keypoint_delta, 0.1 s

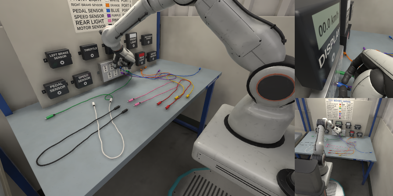R -190 323 934, -38 87 31, 72 8 69, 0, tips 25 51 155, 26 78 157, 9 65 88, -14 62 79, -32 60 72. Base. Camera 422, -1 52 86, 100 2 0

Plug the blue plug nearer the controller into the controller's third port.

R498501502500499499500499499t503511495i502491494m500500500r500500500l501500500 B500500500
